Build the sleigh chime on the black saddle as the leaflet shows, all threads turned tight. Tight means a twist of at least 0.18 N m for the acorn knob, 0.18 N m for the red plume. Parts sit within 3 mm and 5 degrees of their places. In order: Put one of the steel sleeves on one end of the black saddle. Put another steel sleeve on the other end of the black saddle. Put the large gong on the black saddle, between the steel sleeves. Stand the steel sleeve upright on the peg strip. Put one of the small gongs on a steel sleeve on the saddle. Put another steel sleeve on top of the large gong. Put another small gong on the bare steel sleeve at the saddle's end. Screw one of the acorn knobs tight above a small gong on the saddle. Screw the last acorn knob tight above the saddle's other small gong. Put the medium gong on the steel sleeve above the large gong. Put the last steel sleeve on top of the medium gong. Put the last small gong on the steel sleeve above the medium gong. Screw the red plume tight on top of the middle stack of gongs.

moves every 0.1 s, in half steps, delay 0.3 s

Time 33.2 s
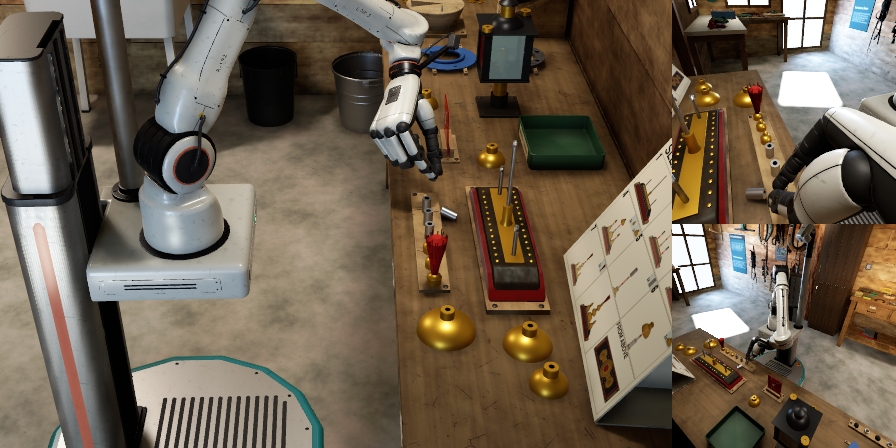C535 R543741640545584469444500417000t521555676i523575678m509561603r486557591l469556582e459637636

Rt500505498i501493498m500500496r500500496l501500497
Rt501504498i501494498m500499495l501500496
R499498499500500500500i501496499l501500497
Rt500498501i499506502m500500499
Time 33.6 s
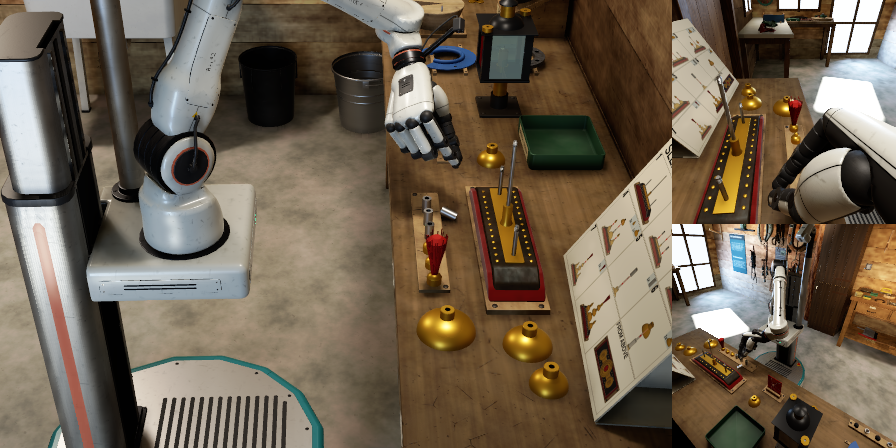C535 R551733636551584480464500407000t521557677i523575679m509562606r486557594l470556584e453632629

Rt499478504i497527504m500500501
Rt497450504i496556502m500501503r500500502l500500501
Rt502449501i499561498m500500504r500500503l500500502
Rt502456495i500542495r500500503l500500503
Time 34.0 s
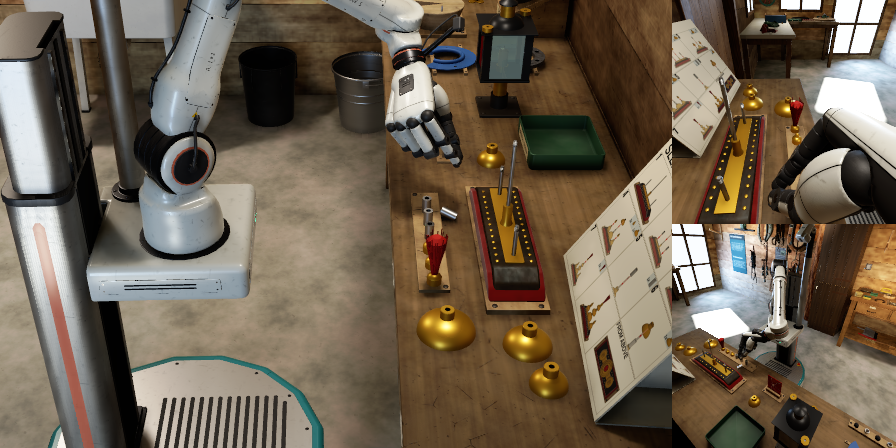C535 R551733636551584480465500407000t521556677i524575679m509561601r486557590l470556581e452632629

Rt501473494i501517496m500500502r500500502
Ri501510497l500500502
hold
hold
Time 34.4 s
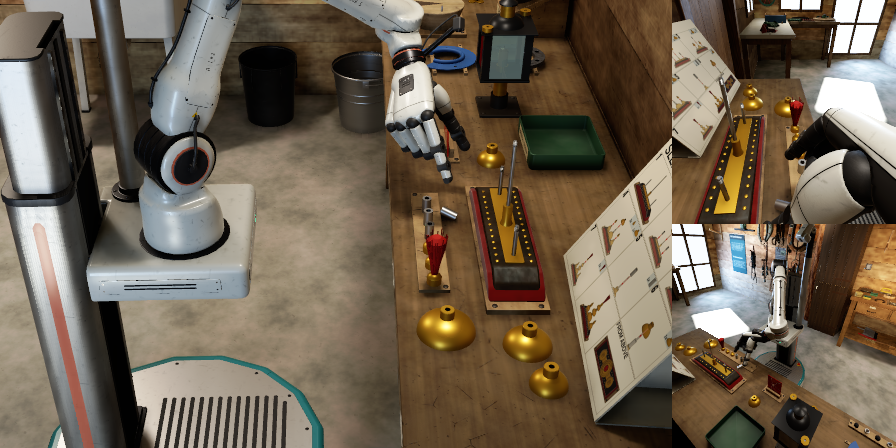C535 R551733636551584480464500407079t522499679i521638679m509561605r486557593l470556583e453632629

Ri500501500
hold
hold
hold
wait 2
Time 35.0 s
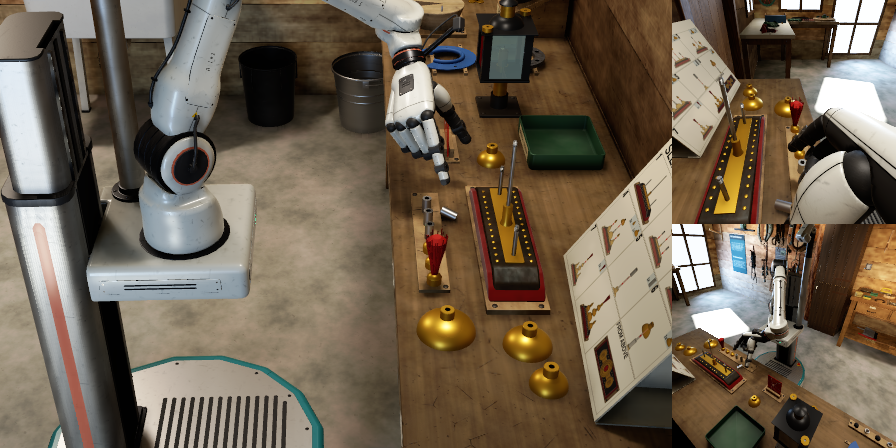C535 R551733636551584480464500407100t521484675i522648676m509562606r486557594l469556585e453632629

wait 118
R484510501500504500500t500507502i499499501
R469522504500510500500t500514502i499494502
R450534508500518500500t500517502i499489502
R436542510500526500500t500512500i500488501
R434546512500528500500t500510500i500489500
R439544510501528501500t500511500i500490500
R454538507501524501500t500513500i500489500
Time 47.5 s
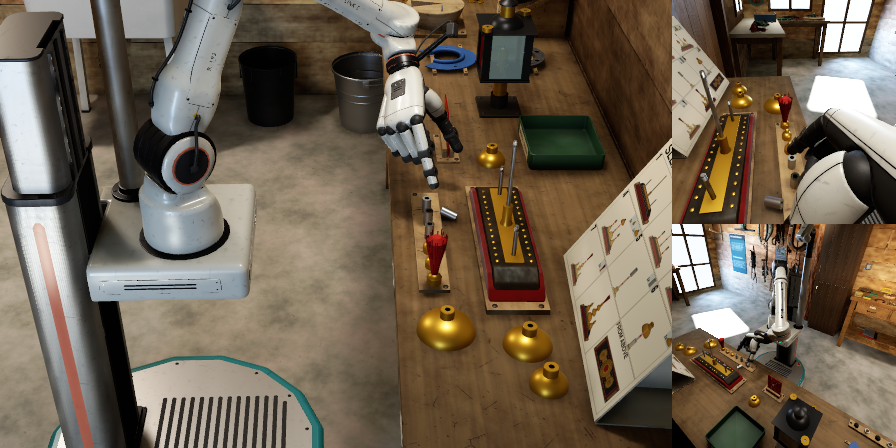C535 R545737637549584476458499409082t521498677i521641678m509562606r486557594l469556585e453633631

R473526500501518501500t500510500i500490500
R489512497501512501500t500509500i500490500
Rt500509500i500490500
R499498499t500508500i500489500
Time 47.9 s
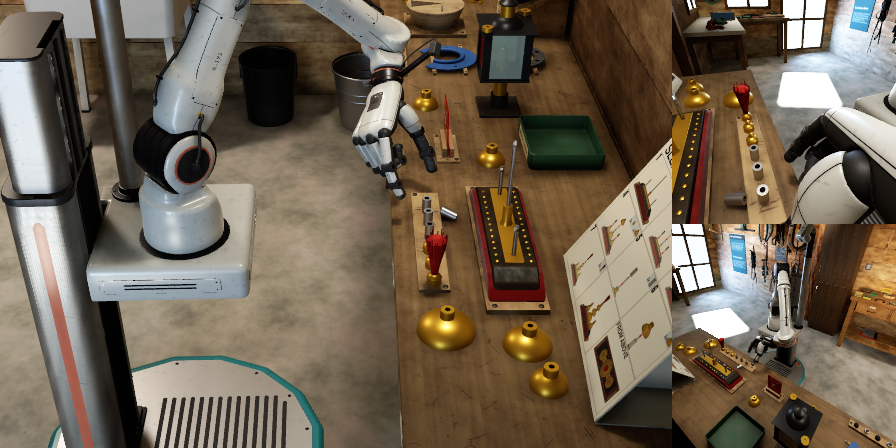C535 R532747639544583467440499420060t521513677i521626678m509562606r486557594l469556585e456636636

Rt500509500i500488500
Rt500509500i500487500
Rt500509500i500493500
Rt500504500i500493500
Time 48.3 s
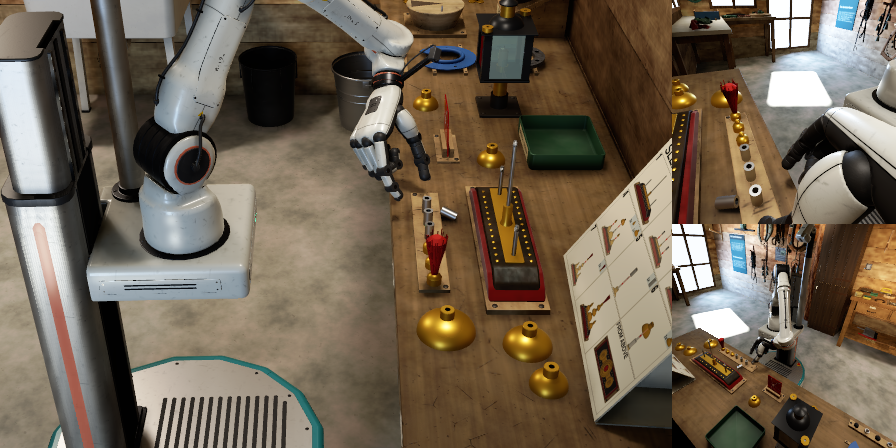C535 R531748639542583464436499423041t521524677i521612678m509562606r486557594l469556585e458637637

Rt500500499i500497499
R503502494t501504499i501492499m500500499r500500499l501500499
R508508488t500504500i500494500m499500500r500500501l501500500
R510512485
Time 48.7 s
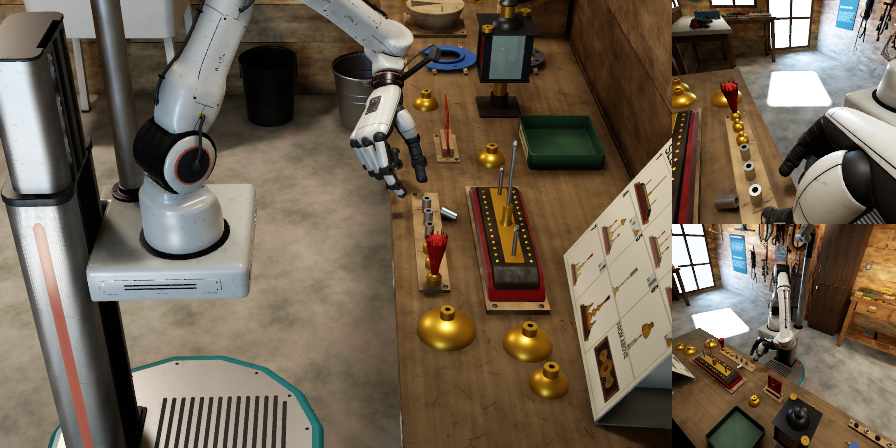C535 R531748639542584465436499423027t521534677i521601679m509562606r486557594l469556585e458637637

R512514486t500503500i500496500r500500501
R512512486t500504500i500494500
R512512486t500504500i500494500
R510512488t500504500i500494500
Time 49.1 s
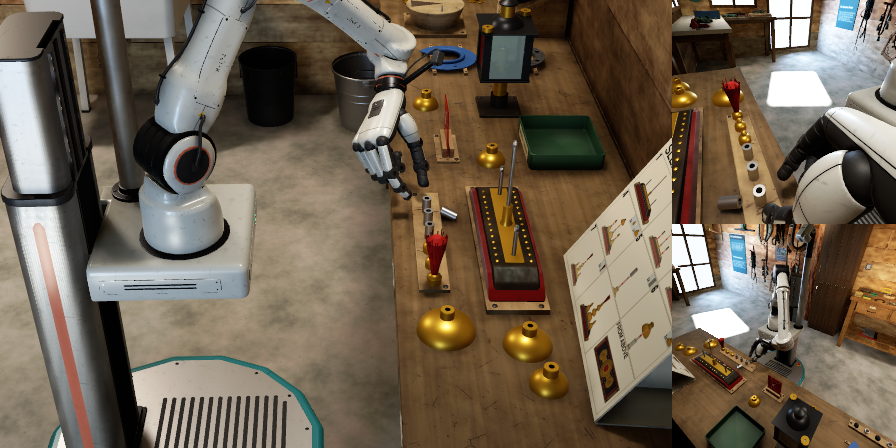C535 R533750638542584465436499423019t521537677i522594678m508561605r486557594l470556585e459637637

R509510489t500504500i501494500
R507508490t500504500i501494500
R506508492t500504500i501494500
R505506493t500504500i500494500m501500500
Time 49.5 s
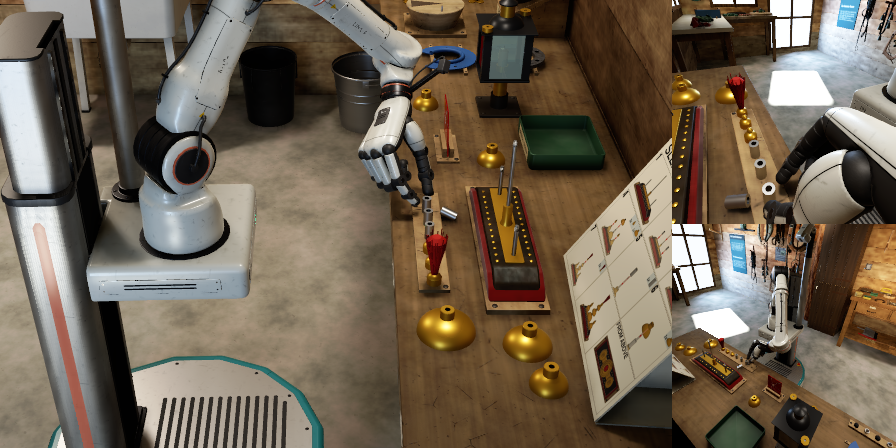C535 R535753635542584465436499423011t522542677i522587678m508562605r486557594l470556585e462639637

R503504494t500505500i500499499
R503502494t500504499i500494498m500500499r500500499l500500499
Rt501508497i502489496m500500496r500500496l500500497
R502502496t502513495i503484494m500499495r500500496l501500496
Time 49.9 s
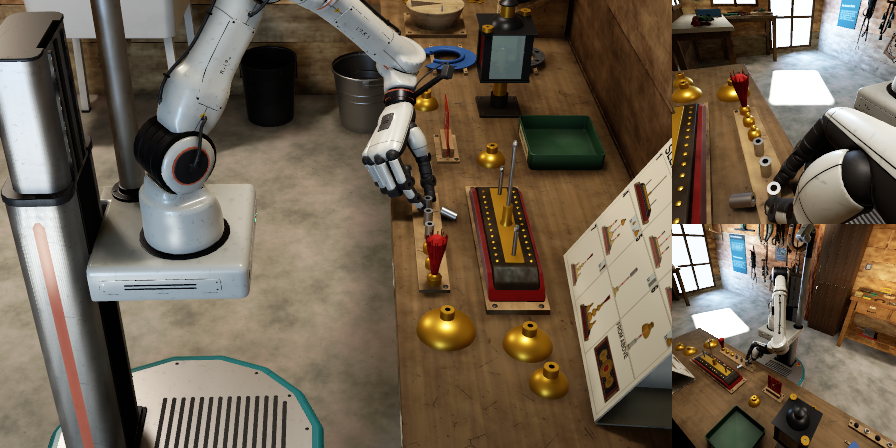C535 R537755634542584465436499423004t522546677i523581679m508562606r486557594l470556585e463640638

Rt502514496i503484495m500500495r500500496l501501496
R502500496i502485495m500500495r500500496l501501496
Rm500500496r500500496l501501496
Rm500500496r500501496l500501497
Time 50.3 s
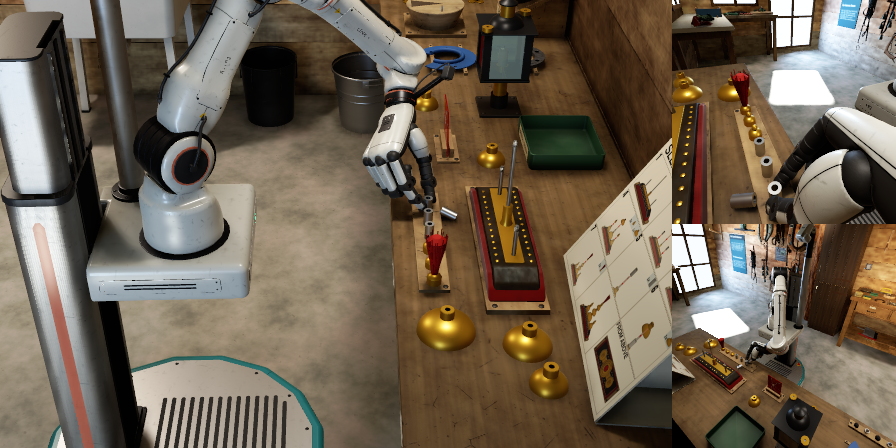C535 R537756634542584465436499423002t521547676i523579678m509561602r486557591l470556582e463640638

Rm500500496r500501496l500501497
Rm500500496r500501496l500501497
Rm500500496r500501496l500501497
hold
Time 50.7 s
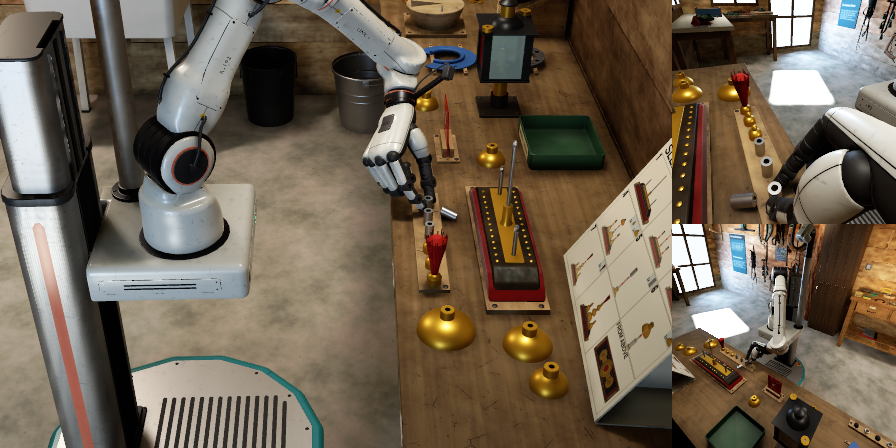C535 R537755633542584465436499423002t521547676i523579678m509562596r486557586l470557577e463640637

Rt501507498i501493497m500500499r500501500
Rt501500500i500499500m500500502r500499502l500499502
Rt500499500i500501500
Rt500498500i500501500
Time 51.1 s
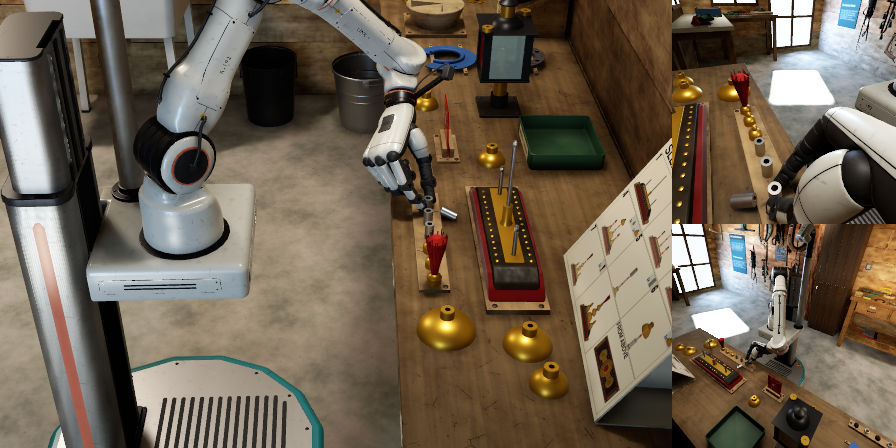C535 R537755633542584465436499423002t521547676i523579678m509562592r486558581l469559573e463640637

Rt500498500i500501500
Rt501498500i500502500
Rt501494500i499510499m500500503r500499503l501500502
Rt501496500m500498505r500500505l501497504
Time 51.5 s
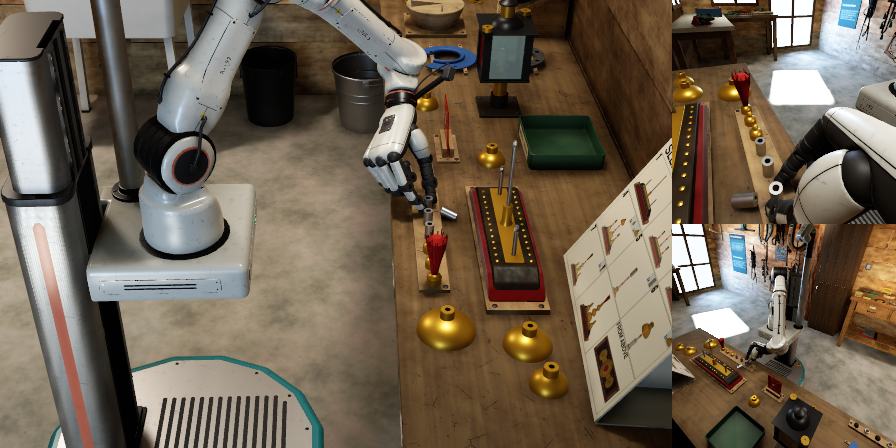C535 R538756633542584465436499423006t520544676i523581678m509562594r486557583l469558575e463640637

Rt501499500i499506500m500497506r500499505l501497504
Rt500502500m500498505l501498504
Rt500503500m500500503r499500503
R500498497m500501503r499500503l500500502
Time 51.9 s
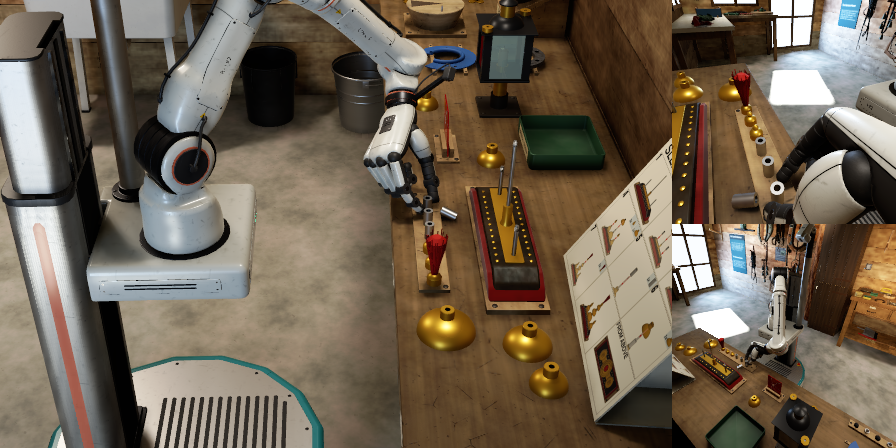C535 R538756633542584465436499423015t521540676i522590678m509561598r487556587l470555579e464640638

Rl500500502
Rm499501502r500501502
Rm499501502r500501502l500501502
Rm500501502r500501502
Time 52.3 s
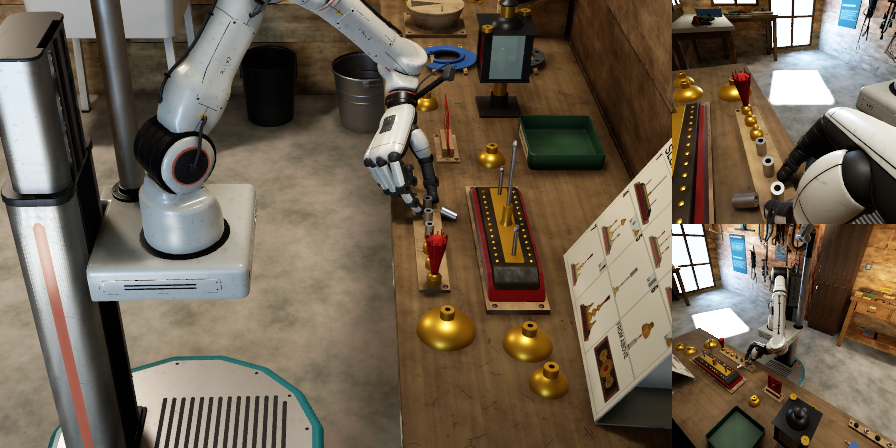C535 R538756633542584465436499423012t521543676i522591678m509560602r486556591l470554582e464640638

Rm500501502
Rt500504500i500495500m500501501
R501498499
Rt500504500i500494500
Rt500504500i501494500
Rt500504500i501494500
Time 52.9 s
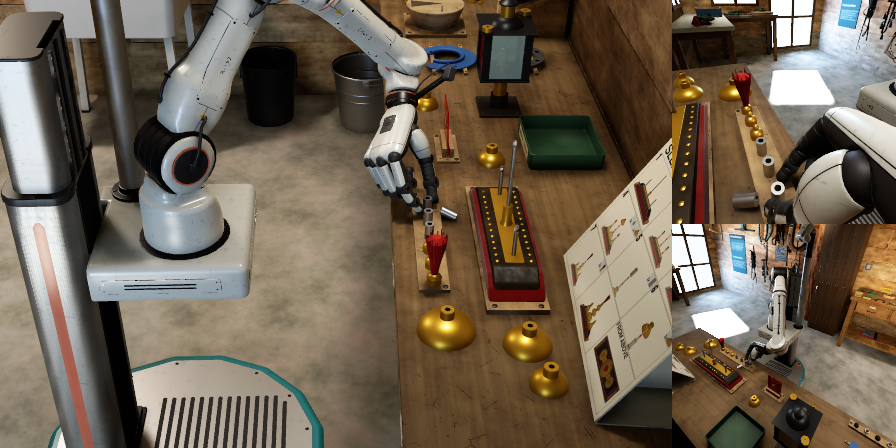C535 R538756633542584465436499423009t521545676i522588678m509561605r486557594l469555584e464640638

Rt500500499i500498499
Rt501505498i501493497m500500498r500500499l501500499
Rt501511497i502489496m500499495r500500496l501501496
Rt501515496i502487496m500500495
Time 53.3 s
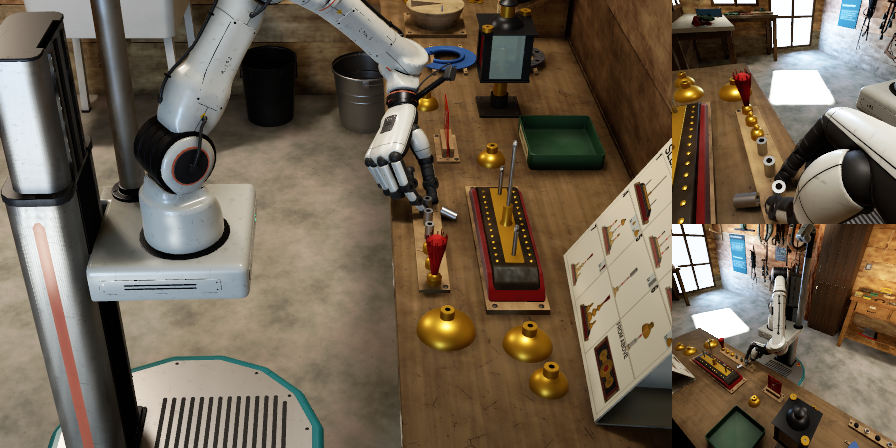C535 R538756633542584465436499423004t522548677i523583679m509562605r486557594l469555584e464640638

R499488499m500500495r500500496l501501496
R500470497t501514496i502487496m500500495r500500496l501501496
R507452496503492500500m500500496r500501496
R517442492503478500500m500500496r500501496l500501497
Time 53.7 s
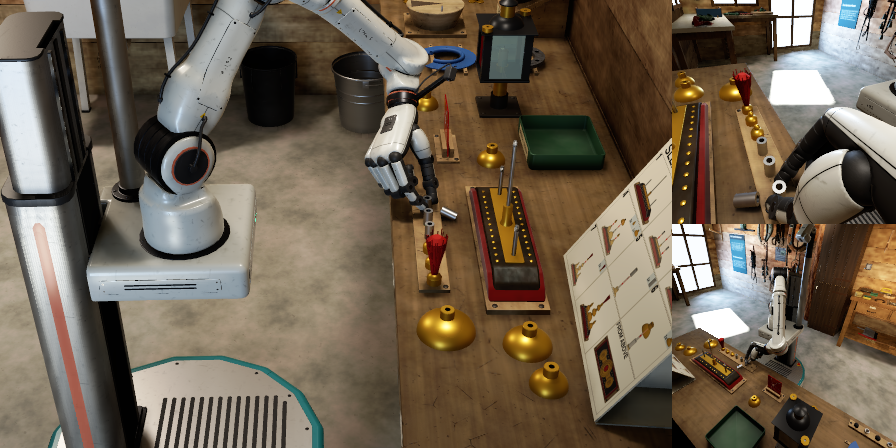C535 R538756633542584465436499423002t522548676i523582678m509562600r486557590l470556581e464640638

R530438491501468499500m500500496r500501496l500501497
R541440489499466499500
R554442488499464499500m500500496r500501497l500501497
R560444485501464499500
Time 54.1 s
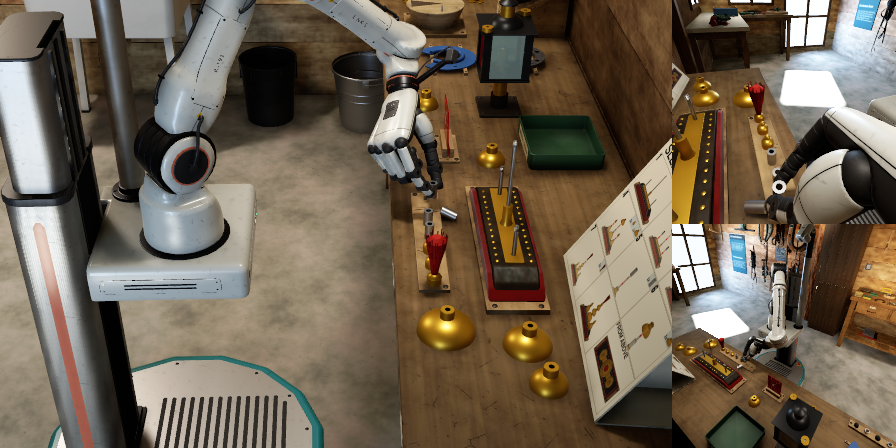C535 R541745633545584471445501416002t522548676i523581678m509562595r486558585l470558576e459636634

R560446485501464499500m500501497r499502498l500501498
R557450488500464497500
R550462489500466497500
R541472489500470497500m500501499r500502499
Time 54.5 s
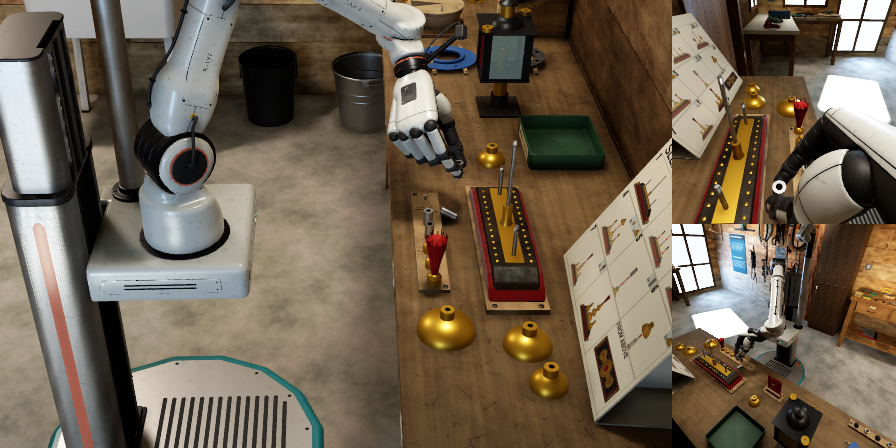C535 R554733631551584485470501405002t522548676i523581678m509562591r486559581l469559573e451631627

R530484491500480497500
R512492495500492497500
R501498499
hold
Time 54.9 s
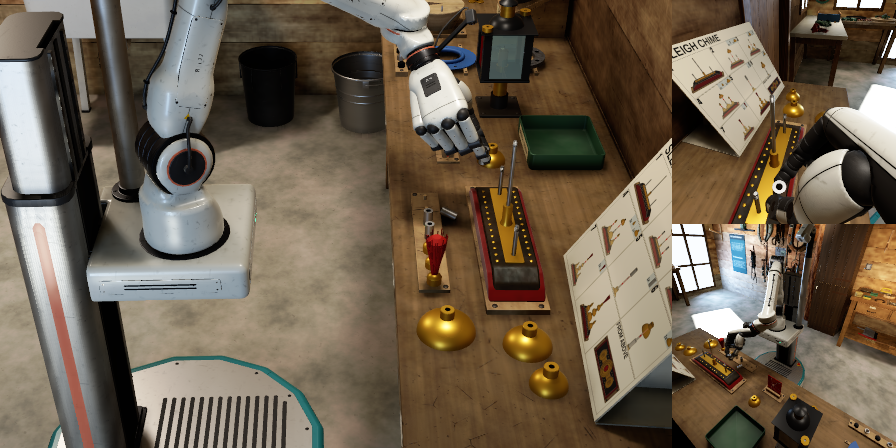C535 R565726630554584498493502400003t522548676i523581678m509564589r486561580l469559572e447628621

hold
R520500498
R537502496500500500500
R534504496
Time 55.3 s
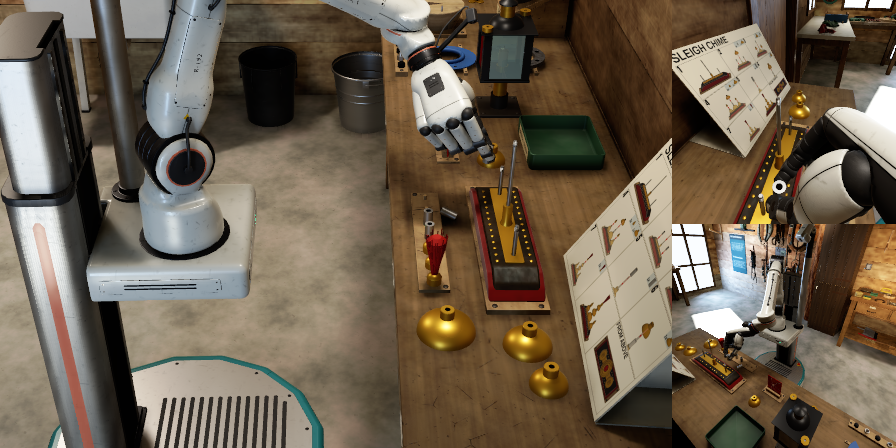C535 R566726630555584499495502400003t522548676i523581678m509564589r486561580l469559572e446628621

R521502497499500501500
R511500498
R504502499
R499504499
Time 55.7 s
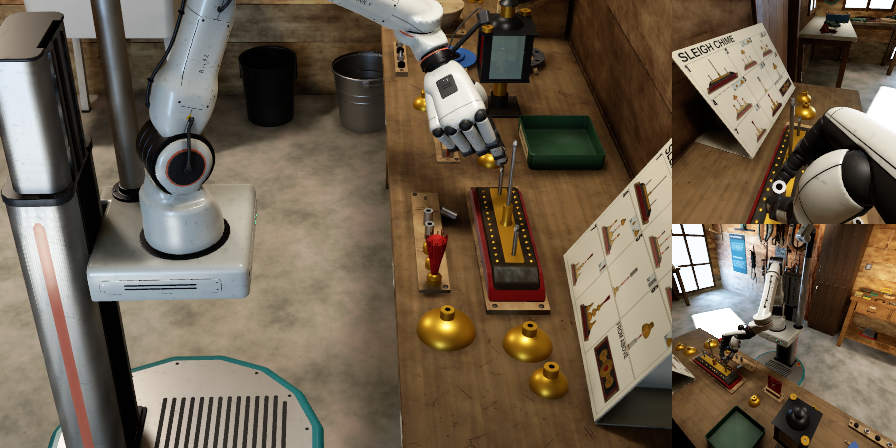C535 R572727629554584498495502400003t522548676i523581678m509564589r486561580l469559572e451630622

R497504500
R499506499t503514496
R499506499
R497508497
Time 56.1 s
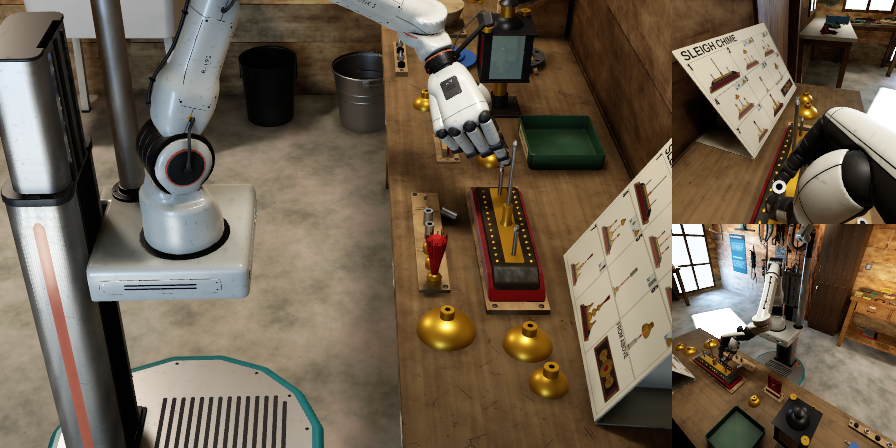C535 R573728629554584498495501400003t522548676i523581678m509564589r486561580l469559572e453631623

R497508497
R499506499
hold
hold
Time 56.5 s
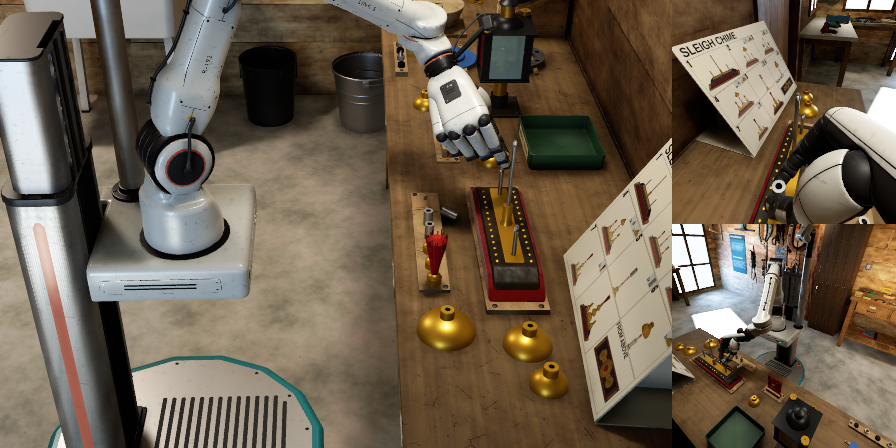C535 R573730629554584498495501400003t523549676i523581678m509564589r486561580l469559572e453631623

hold
R497516500
R499536499t500514496
R499554499
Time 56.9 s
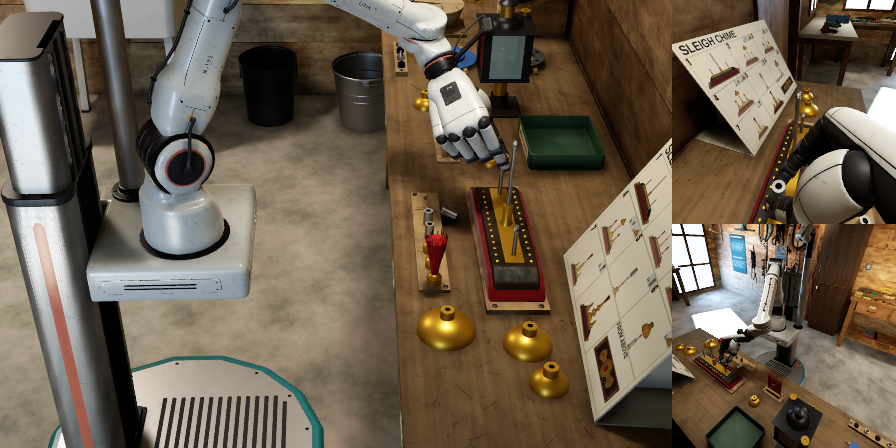C535 R573730629554584498495501400003t523549676i523582678m509564589r486561580l469559572e454631624

R497556497
R497546497
R499526499
R497510500
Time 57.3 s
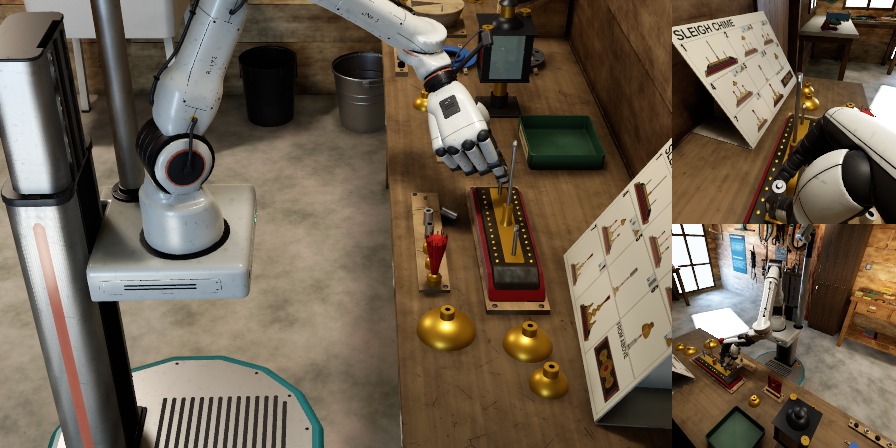C535 R573739629554584498495501400003t522549676i523582678m509564589r486561580l469559572e456633625

hold
hold
Rt501510497i501490497
Rt500504499i500497499
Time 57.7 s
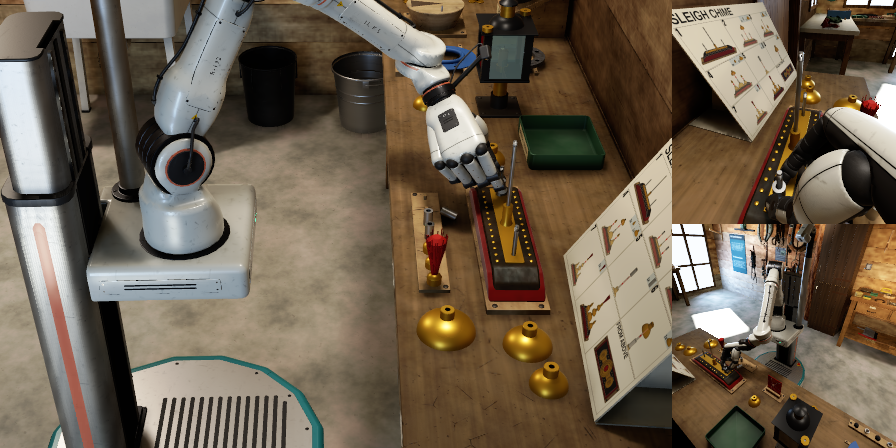C535 R573744629554584498495501400003t523548676i523582678m509564589r486561580l469559572e459634626

R496498498t500499500i500501500
R494494497t500499500i500501500
R487482498t500498500i500502500
R477470499t500498500i500502500
R467470500500506500500t500495500i499507500m500499502r500499502l500499502
R460480499500514500500t500489500i499512500m500500503r500500505
R439498499500524500500t499491500m500498510r500499506l501497507
R417510498500532500500t499495500i499506500m500499506r500499504l501498504
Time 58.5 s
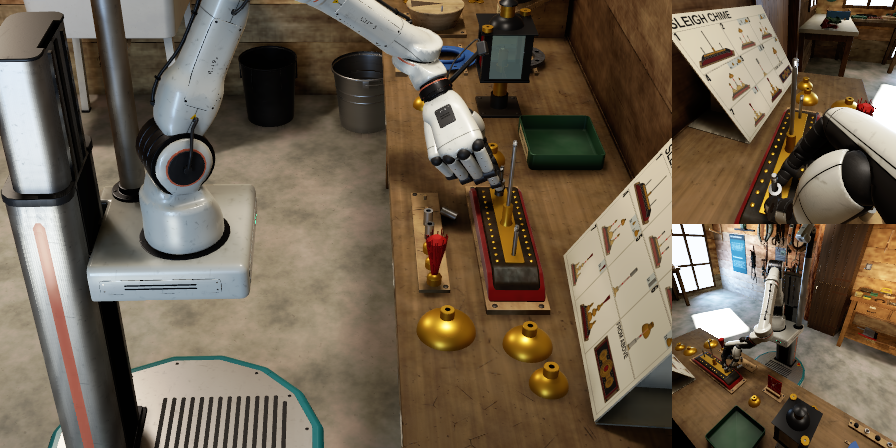C535 R571741630554584498495501400007t522546676i523584678m509564589r486561580l469559572e456632625

R400520498500536500500m499499509r500496506l501497505
R394526497499536501500m499500508r500497505l501498504
R397528498499536501500r500498505
R408526495499536501500r500500503l501500502
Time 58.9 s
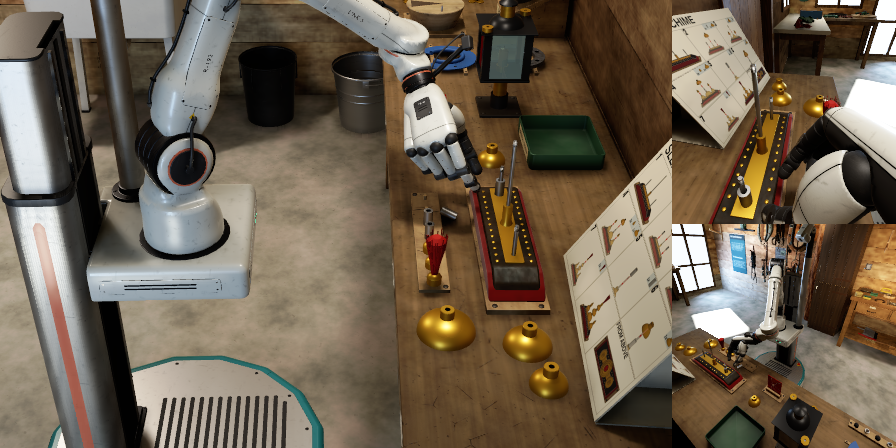C535 R558740629553584489479501402022t522536676i522597678m509562597r486560586l469556578e452631626

R434524493500532503500r500500503l500501502
R458522493500526503500
R480514494l500501502
R493504495501506501500m500500501
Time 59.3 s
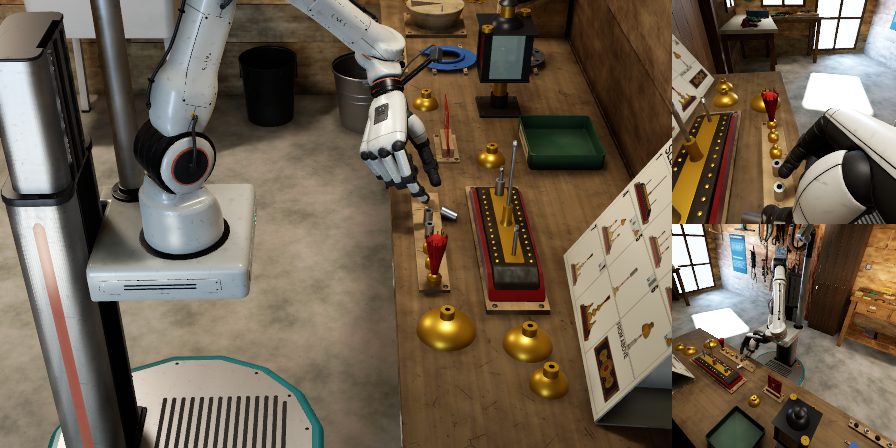C535 R536745628549583475454500411023t521536676i521598678m509562605r486557592l470554582e450631628

R497498497501502501500
hold
R503502497t500502500i500496500
R515514489t500505500i500494500
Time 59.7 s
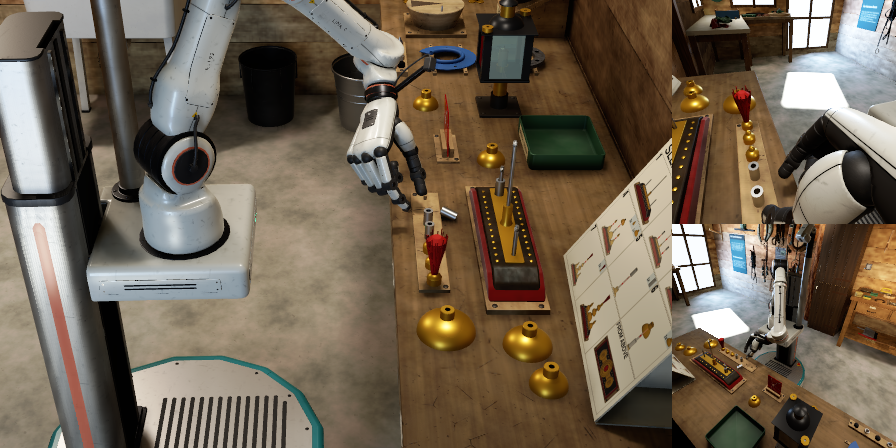C535 R531748627546583469444500417023t521536676i521598678m509562605r486557594l470555584e452632630

R526526481i500494500
R529530478t500504500i500494500
R526526481t500504500i500493500
R516518485t500504500i501493500
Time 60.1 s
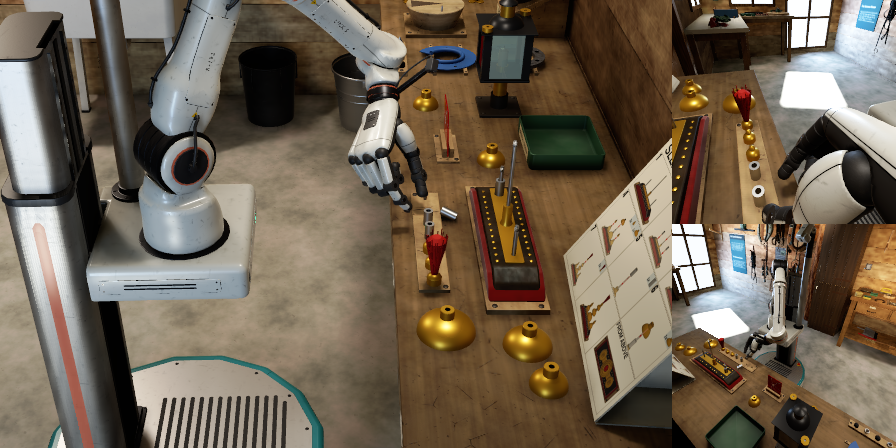C535 R532749626545584469444500417019t522538676i522594678m509561605r486557594l470556585e453632630

R507508490t500504500i501493499
Rt500504500i501493500
R500498500t499504500i500495500
Rt499500500i500499500
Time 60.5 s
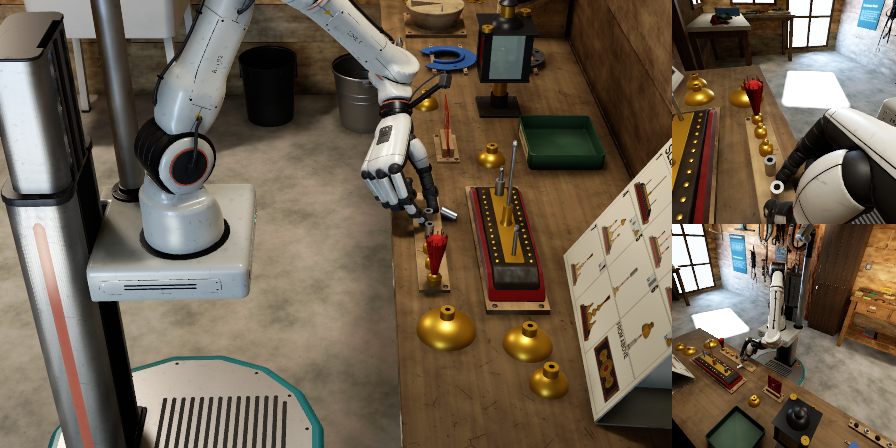C535 R538755622545584469444500417009t522543677i522586679m509562605r486557594l470556585e459635631

R499500499t500505498i500495497m500500499r500500499l500500499
Rt501511497i502489496m500500495r500500496l501500496
Rt502515496i503485495l501501496
R499496499i502486495m500500495r500500496l501501496
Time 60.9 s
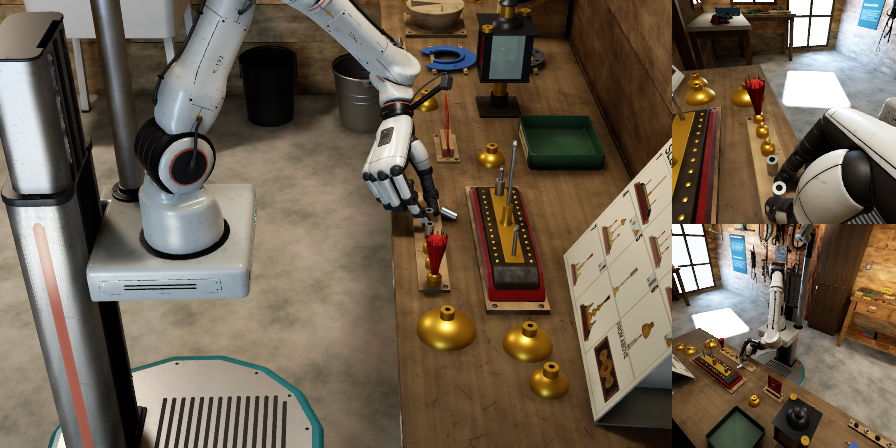C535 R538756622545584469444500417004t521546677i523582679m509562605r486557594l470556585e459635631

R499480499i502486495m500500496r500500496l501501496
R502462496m500500496r500500496
R506444483500496500500m500500496r500501496l500501497
R515434467500492500500m500500496r499501496l500501497
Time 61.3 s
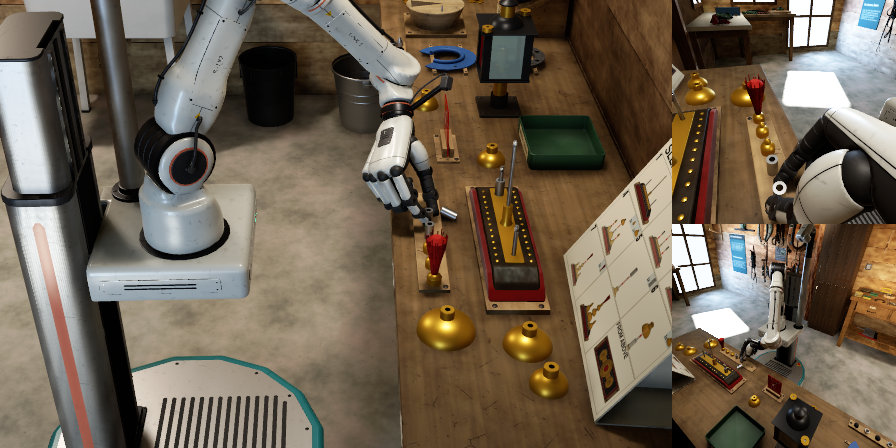C535 R538756622545584469444500417002t522547676i523580678m509562600r486557590l470556580e459635631

R529432446503488500500m500500496r499501496l500501497
R541438429503486500500m500500496r500501496l500501497
R547444421500486500500m500500496
R548448417499488499500m500501497r500502498l500501498
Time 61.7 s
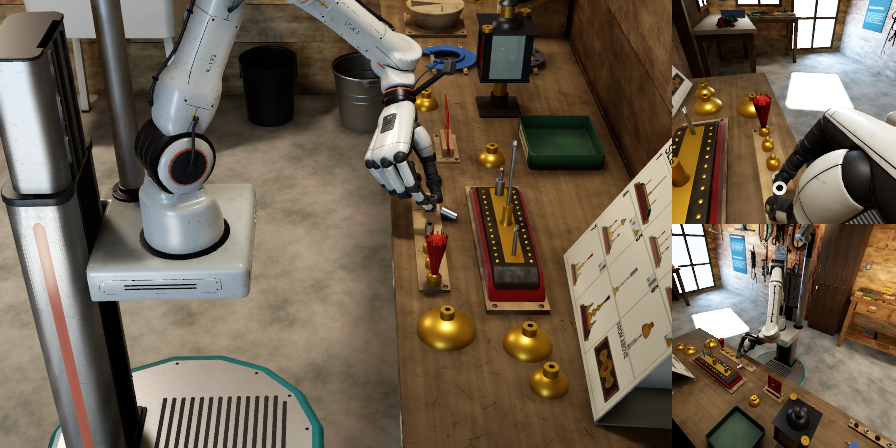C535 R540745619546584471447500415003t522547676i523580678m509562595r486557584l470558576e453632626

R550452418500488497500
R551456417500488497500
R552466421500488497500m500501499r499502499
R551478431499488499500
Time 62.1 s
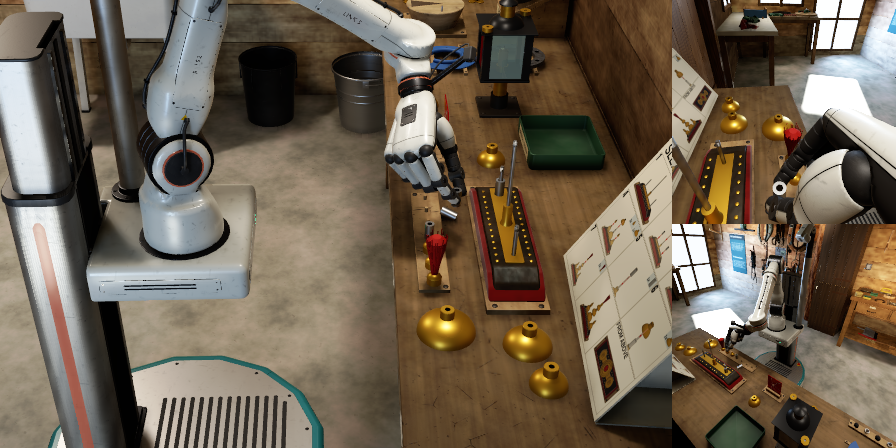C535 R550733603548585478456502410003t522547676i523580678m509563590r486559580l469559573e447628618

R539490451499492499500
R528498469
R515500484
hold
